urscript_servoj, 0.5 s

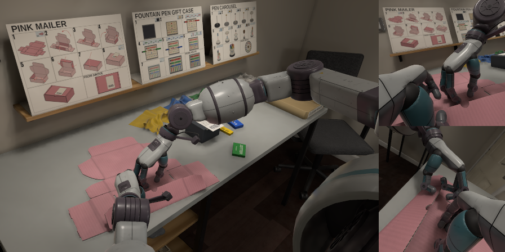R joints 102 35 -103 90 102 -39 -37, 715 -15 23, 0 -1 -100, 17 99 -1, 25, tips 21 36 153, 29 80 154, 6 82 155. L joints 35 34 -29 115 29 -43 37, 682 72 42, 24 -49 -84, -93 14 -35, 16, tips 24 -33 131, 25 -84 135, 9 -54 93. Torso joints 476. Base. Camera 109 525 763, 55 -65 -52, -72 -69 10
servoj([1.7842, 0.6172, -1.7927, 1.5650, 1.7874, -0.6774, -0.6384]) # right
rq_move(202) # right
set_thumb([0.021, 0.036, 0.153]) # right
set_index([0.029, 0.080, 0.154]) # right
set_middle([0.006, 0.082, 0.155]) # right
servoj([0.6179, 0.6004, -0.5095, 2.0022, 0.5060, -0.7475, 0.6425]) # left
rq_move(221) # left
set_thumb([0.024, -0.033, 0.131]) # left
set_index([0.025, -0.084, 0.135]) # left
set_middle([0.009, -0.054, 0.093]) # left
set_torso([0.476])
set_base([0.000, 0.000, 0.0000])

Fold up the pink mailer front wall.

servoj([1.7788, 0.6114, -1.7994, 1.5541, 1.7848, -0.6819, -0.6424]) # right
rq_move(194) # right
set_thumb([0.021, 0.035, 0.153]) # right
set_index([0.030, 0.082, 0.155]) # right
set_middle([0.006, 0.083, 0.155]) # right
servoj([0.6441, 0.6076, -0.5295, 1.9648, 0.5464, -0.7183, 0.6112]) # left
set_thumb([0.021, -0.033, 0.133]) # left
set_index([0.025, -0.084, 0.136]) # left
set_base([0.000, 0.000, -0.0001])
